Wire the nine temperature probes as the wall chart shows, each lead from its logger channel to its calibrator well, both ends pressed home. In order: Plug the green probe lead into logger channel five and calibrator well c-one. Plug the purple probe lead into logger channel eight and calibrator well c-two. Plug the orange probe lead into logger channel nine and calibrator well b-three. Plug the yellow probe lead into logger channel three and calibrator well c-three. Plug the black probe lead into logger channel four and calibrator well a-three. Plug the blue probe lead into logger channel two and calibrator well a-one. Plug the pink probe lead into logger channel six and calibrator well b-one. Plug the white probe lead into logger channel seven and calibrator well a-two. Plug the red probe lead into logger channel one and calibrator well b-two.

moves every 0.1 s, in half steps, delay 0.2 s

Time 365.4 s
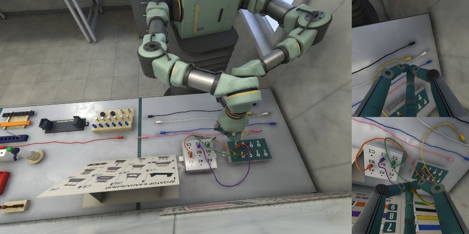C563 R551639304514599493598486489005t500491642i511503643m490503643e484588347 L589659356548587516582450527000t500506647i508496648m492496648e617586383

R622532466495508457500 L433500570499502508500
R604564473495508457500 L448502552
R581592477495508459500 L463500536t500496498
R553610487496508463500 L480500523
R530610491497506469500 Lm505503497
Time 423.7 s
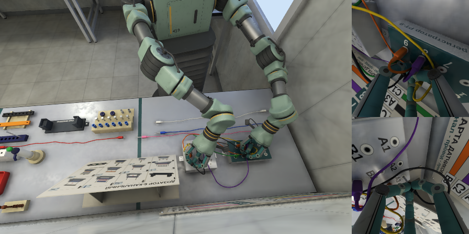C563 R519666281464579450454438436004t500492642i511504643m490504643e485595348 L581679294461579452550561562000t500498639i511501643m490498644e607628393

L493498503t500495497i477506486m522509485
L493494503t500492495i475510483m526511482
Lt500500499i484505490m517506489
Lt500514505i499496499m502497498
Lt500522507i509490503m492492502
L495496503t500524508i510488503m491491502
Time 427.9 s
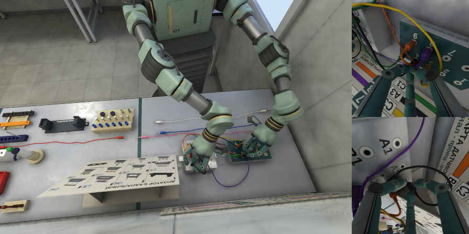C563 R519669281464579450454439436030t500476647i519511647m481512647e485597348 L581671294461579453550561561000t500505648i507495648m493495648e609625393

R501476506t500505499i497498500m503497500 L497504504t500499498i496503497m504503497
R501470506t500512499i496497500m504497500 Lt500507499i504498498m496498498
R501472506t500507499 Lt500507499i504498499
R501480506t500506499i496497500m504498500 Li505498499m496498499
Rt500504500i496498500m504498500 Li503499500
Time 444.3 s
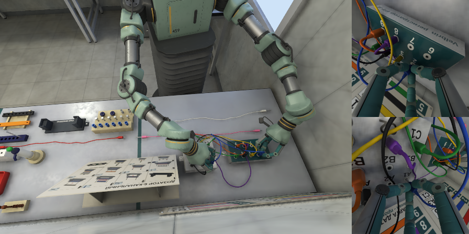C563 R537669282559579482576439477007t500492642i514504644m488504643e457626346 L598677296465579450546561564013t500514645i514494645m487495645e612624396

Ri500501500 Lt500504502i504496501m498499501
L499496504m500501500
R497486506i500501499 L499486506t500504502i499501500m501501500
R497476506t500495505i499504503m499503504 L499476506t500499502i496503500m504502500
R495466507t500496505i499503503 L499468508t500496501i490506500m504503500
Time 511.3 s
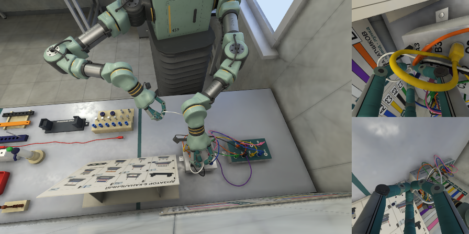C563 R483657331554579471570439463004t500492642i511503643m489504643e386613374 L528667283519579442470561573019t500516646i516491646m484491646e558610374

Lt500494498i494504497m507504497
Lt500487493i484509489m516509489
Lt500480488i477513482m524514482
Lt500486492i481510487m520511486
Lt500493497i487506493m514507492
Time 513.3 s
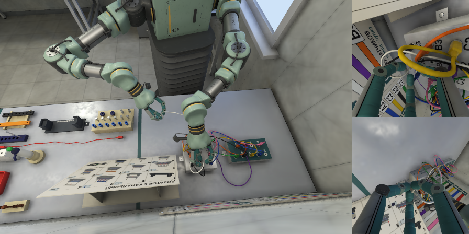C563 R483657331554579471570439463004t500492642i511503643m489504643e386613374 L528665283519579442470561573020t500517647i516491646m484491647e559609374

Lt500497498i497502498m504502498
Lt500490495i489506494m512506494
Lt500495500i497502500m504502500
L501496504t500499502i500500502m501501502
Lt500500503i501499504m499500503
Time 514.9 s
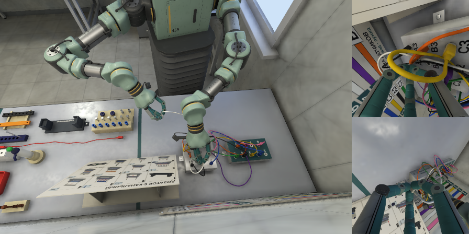C563 R483656332554579471570439463004t500492642i511503643m489504643e386613374 L528667285519579441470562573000t500505648i507495649m494495649e560609374

L504538501
hold
Lt500494497i491509495m509509495
hold
hold
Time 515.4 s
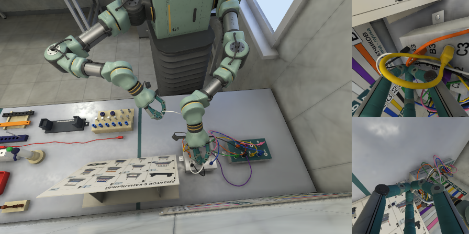C563 R483656332554579471570439463004t500492642i511503643m489504643e387613373 L527668285520577440471563572000t500503647i507492649m493492649e559610374

hold
Li492508495
Lt500495497
hold
Rt499500500
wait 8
Lt500496497
hold
Li493507496
Lt500496498
Ri472497481
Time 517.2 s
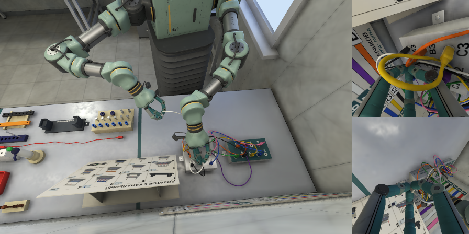C563 R483656332554579471570439463004t500492642i511503643m489504643e387613373 L527668285520577440471563572000t500503646i507492648m492492649e559610374

hold
hold
hold
hold
hold
hold
hold
hold
hold
hold
hold
hold
hold
hold
Lt500497498
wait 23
Rt500500501
hold
hold
hold
hold
hold
hold
hold
Li493506496
hold
hold
hold
R502500498
hold
hold
hold
Rt500500499
hold
hold
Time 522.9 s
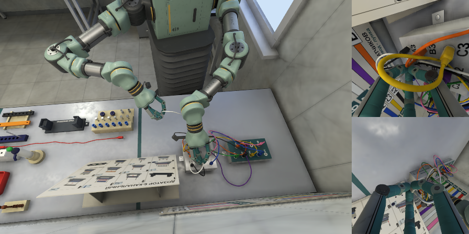C563 R483656332554579471570439463004t500492643i511503643m489504643e387613373 L527668285520577440471563572001t500503646i507492648m492491650e559610374

hold
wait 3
Rt500500501
hold
hold
hold
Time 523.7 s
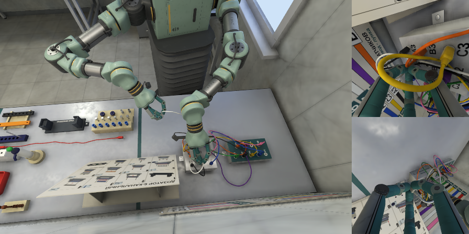C563 R483656332554579471570439463005t500492642i511503643m489504643e387613373 L527668285520577440471563572001t500503646i507492648m492491650e559610374

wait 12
Rt500500499
hold
hold
hold
hold
hold
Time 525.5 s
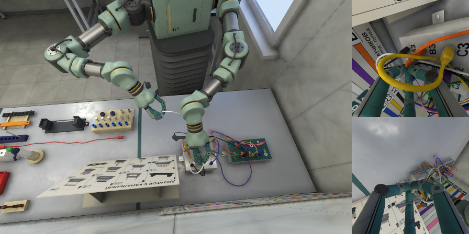C563 R483656332554579471570439463005t500491642i511503643m489504643e387613373 L527668285520577440471563572001t500503646i507492648m492491650e559610374

L502510502504502503500t500499499i494505497m508509495
Rt500500501 L501490504500502500500t500509500i502501499m501504497
L501478506t500519500i511496499m492499497
L501472508500502500500t500520500i514494499m489497497
L502466511500510500500t500514500m488495499
L506464511500520500500t500506500i506497500m493497500
L509468508500532500500t500501500i502500500
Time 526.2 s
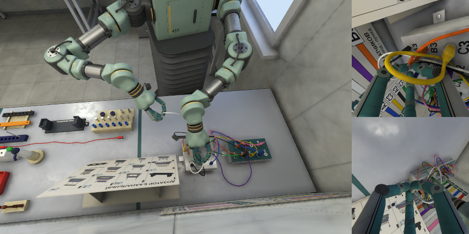C563 R484657331554579471570439462005t500491643i511503643m489504643e386613373 L527666285520577440472563572017t500518646i514490647m488492646e561608374

L511476504500538502500i500501500e554488505
L512484502500544502500t500499500
L512488502500544500500
L512492502500546500500t500499500
L511494504500544500500t500498500i499501500
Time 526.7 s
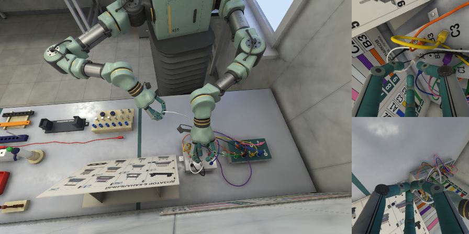C563 R483656331554579471570439463005t500491643i511503643m489504643e386613374 L528660286505577437489563577030t500524646i520488647m481489646e573605375

L511496504500542500500
L510496504500536500500t500499500
hold
L502496502500510502500
hold
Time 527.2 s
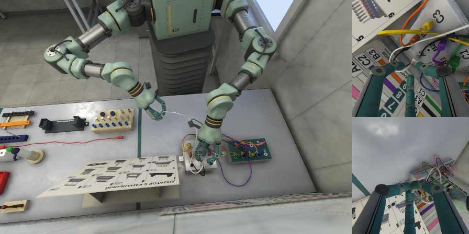C563 R484656331554579471570439463005t500491643i511503643m489504643e386613374 L530659286484578439514563576027t500521646i519489647m481489646e583607377

hold
hold
R508484503 L503484505500502500500
R518470503t500501499 L507468505500504498500
R538458505 L513444506498512498500
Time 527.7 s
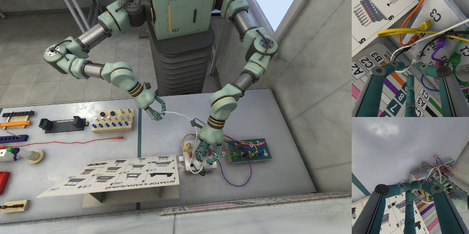C563 R483657331554579471570439463005t500491643i511503643m489504643e386613374 L530659286481577440517563576027t500521646i519489647m481489646e584607378

R558456506 L523430510500520498500
R584456504500502500500 L542418517500532500500
R605458502498504500500 L563412525500540498500
R626462497498506500500 L586410533500548498500
R637466493 L601412540500554498500
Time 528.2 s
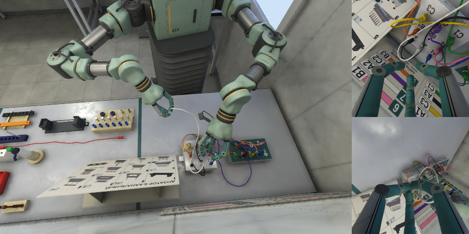C563 R495648332554579471569439462005t500492642i511503643m489504643e394611366 L535646287474578443529563572027t500521646i519489647m481489646e589602379

R642470488500506500500 L612418544500556498500
R641474484 L616426546498558498500
R642478478500506500500 L616432546499556496500
R641482474 L614434546499556496500
R640486467498506500500 L606440543501546496500
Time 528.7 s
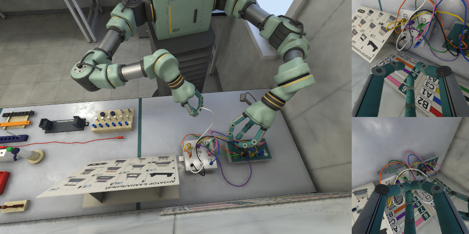C563 R525642328553579469568439459005t500492642i511503643m489504643e422608349 L557628296454578458557562554027t500521646i519489647m481489646e605597387

R636492463 L595448539500536498500
R635498458498506500500 L577460534500520498500
R634508454 L562466529500510500500
R630522451500506498500 L545476524
R626536451 L531480518
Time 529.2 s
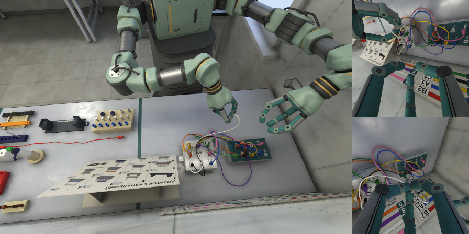C563 R557640320551579466567439457005t500492642i511503643m489504643e455606343 L579617304446579472571561536027t500521646i519489647m481489646e608590389

R616556451498506498500
R601574455 L503494507
R576590462498504500500t500500501
R553594473
R529590483
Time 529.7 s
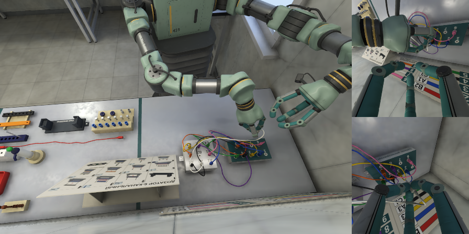C563 R584652309550579465565439454005t500492642i511503643m489504643e485611349 L585614307445579473571561535027t500521646i519489647m481489646e609588391

R514578490498502498500t500514491i476489484m524489484
R503560496
R498542500t500513492
R496522501
R495508503
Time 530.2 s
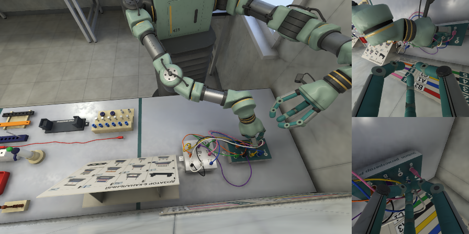C563 R591670305549579464564439454002t500495641i511502643m489503644e497621356 L585614307445579473571561535027t500521646i519489647m481489646e610588391

Ri475490483
hold
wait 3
R493496503
R491496503 L491498505
hold
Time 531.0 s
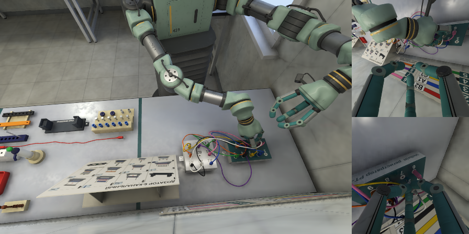C563 R591672305550579464564439454002t500495641i511502644m489503644e497622356 L585614307445579473571561535027t500521646i519489647m481489646e610588391

R493496503
hold
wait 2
R494500509
R491504515
R492510513
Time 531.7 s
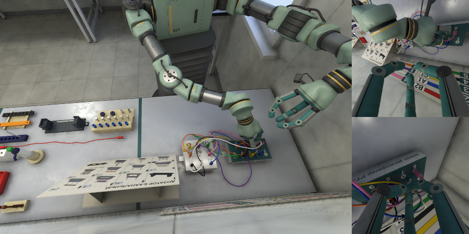C563 R590672305550579464564439454002t500495641i511502644m489503644e496623356 L585614307445579473571561535027t500521646i519489647m481489646e610589391

R495510505
R498508498
R499508494
R499508496
R498508500
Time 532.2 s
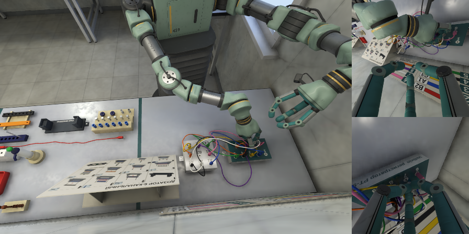C563 R589674307550579464564439454002t500495641i511502644m489503644e495624356 L585614307445579473571561535027t500521646i519489647m481489646e610589391

R495506503
hold
hold
hold
hold
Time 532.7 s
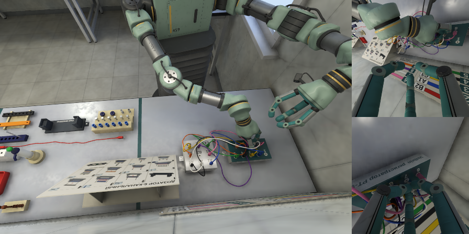C563 R590676306550579464564438454002t500496640i511503644m489503644e496625357 L585614307445579472571561535027t500521646i519489647m481489646e610588391

R496512501
R496520501
R495520503
hold
R498504502
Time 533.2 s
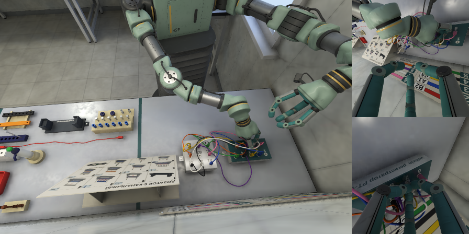C563 R590677306550579464564438454001t500496640i511503644m489503644e496625357 L585614307445579473571561535027t500521646i519489647m481489646e610589391

R498498500t500509495i476489483
Rt500503498i482493489m518493489
R498498502t500492503i496501498m504501498
Rt500484506i506507502m494507502 L495496503
Rt500482507i508508503m492508503
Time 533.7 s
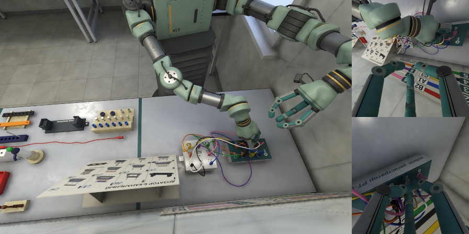C563 R590677306550579464564439454002t500496640i511503644m489503644e496625357 L585614307445579473571561535027t500521646i519489647m481489646e609589390

Rt500487504i508509503m491508503
Rt500495501i505505501m492506502
Ri501501500
R495496503t500496501m495503501
R493486503t500496502
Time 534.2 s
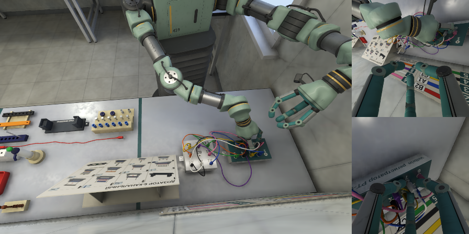C563 R590677306550579464564439454027t500481646i519512647m481512646e496625357 L585614307445579473571561535027t500521646i519489647m481489646e610588391

R491474505t500501502i497498500m501499501
R491466505t500503501i496497500m509494500
R493466507t500506500m509493500
R493476505t500507499i496497500m505496499
Ri496498500m504497499
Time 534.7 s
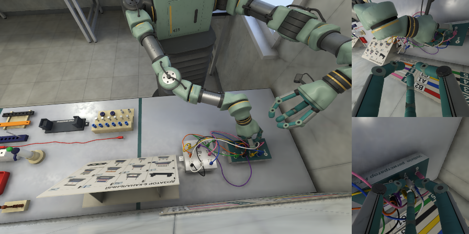C563 R589673306549579464564439454022t500481647i516510647m483511647e495624356 L585614307445579473571561535027t500521646i519489647m481489646e610588391

Rt500505497i494497497m507496496
Rt500511494i485492491m516491491
Rt500504500i496498500m503498500
R497496504t500500503i501500503m499500503
Rt500499503i506504503m495503503
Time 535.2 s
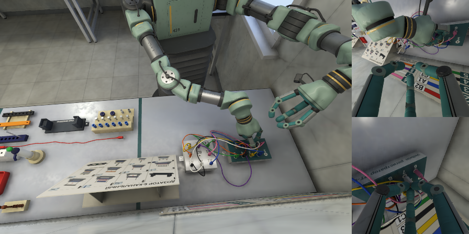C563 R589671306550579464564439454001t500492643i508504643m494503643e494623355 L585614307445579473571561535027t500521646i519489647m481489646e610588391

Rt500503501i505503501
Rt500505500
Rt500505500
Rt500505500m499501500
R497498504t500504498i495497498m505497498
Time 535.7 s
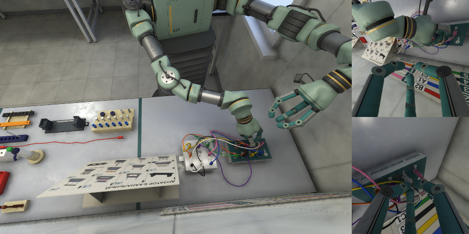C563 R589671306550579464564439454007t500493647i513507646m489506646e494623355 L585614307445579473571561535027t500521646i519489647m481489646e610588391

R495506505t500512492i484491491m516491490
R493514505t500499500i497498500m504498500e504502503
R493512505i499499502m502498501
Ri499499502m502498501
Rt500505497i495497497m505496496
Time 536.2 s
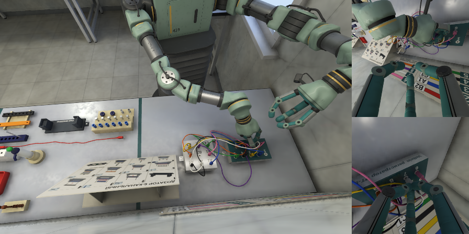C563 R589673307550579464564439454000t500497646i510506645m492506646e494624355 L585614307445579473571561535027t500521646i519489647m481489646e610588391

Rt500505497m505496496
Rt500507497i494496496m506495496
hold
R495504503
R495510503
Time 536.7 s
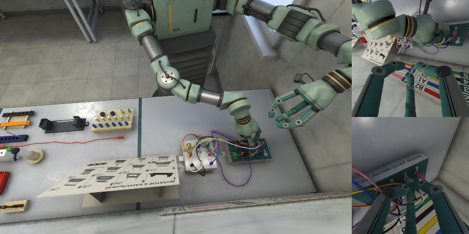C563 R589673307550579464564438454000t500498646i510506646m493505646e494623355 L585614307445579473571561535027t500521646i519489647m481489646e610588391

R495518503
R495524503
R495532503
R496538501
R496544501
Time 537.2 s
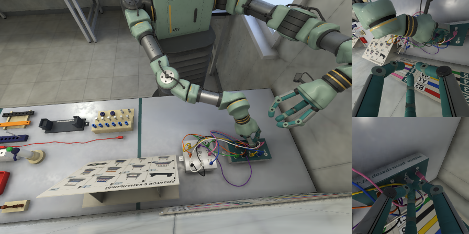C563 R588673307551578463563437454000t500499645i510507646m493507646e493624355 L584614307445579472571561535027t500521646i519489647m481489646e610588391

R496548499
R494548497t500502499i493490497m510497495
R500522500t500504498i490492495m509497496
Rt500505497i489493494m511497495
Rt500506496i488492493m511496494
